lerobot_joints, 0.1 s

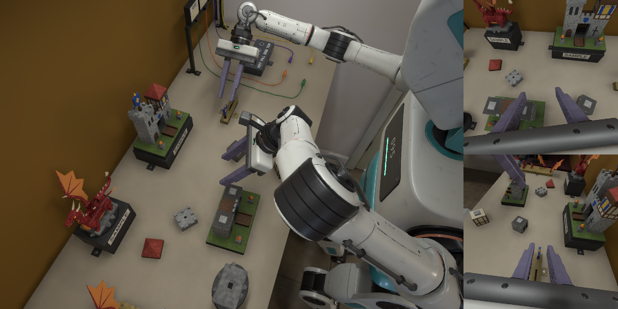R joints 67 38 -43 55 -78 94 -76, 592 -225 951, 3 72 -70, 100 -4 0, 29. L joints 128 5 -124 109 -95 65 117, 499 44 969, 56 15 -82, 26 -96 0, 69. Torso joints 336. Base. Camera 349 446 1715, 17 -51 -84, -95 -31 0
{"right_j1.pos": 66.7, "right_j2.pos": 37.8, "right_j3.pos": -43.3, "right_j4.pos": 54.5, "right_j5.pos": -78.5, "right_j6.pos": 93.8, "right_j7.pos": -75.7, "right_grip.pos": 23, "left_j1.pos": 128.2, "left_j2.pos": 4.9, "left_j3.pos": -124.0, "left_j4.pos": 109.0, "left_j5.pos": -95.4, "left_j6.pos": 65.4, "left_j7.pos": 116.8, "left_grip.pos": 54, "t1.pos": 336.2, "forward.pos": 0.0, "left.pos": 0.0, "turn_left.pos": 0.0}

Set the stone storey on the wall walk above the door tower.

{"right_j1.pos": 66.7, "right_j2.pos": 37.8, "right_j3.pos": -43.4, "right_j4.pos": 54.5, "right_j5.pos": -78.5, "right_j6.pos": 93.8, "right_j7.pos": -75.7, "right_grip.pos": 23, "left_j1.pos": 127.6, "left_j2.pos": 7.5, "left_j3.pos": -124.3, "left_j4.pos": 111.3, "left_j5.pos": -99.8, "left_j6.pos": 61.0, "left_j7.pos": 110.9, "left_grip.pos": 54, "t1.pos": 336.2, "forward.pos": 0.0, "left.pos": 0.0, "turn_left.pos": 0.0}
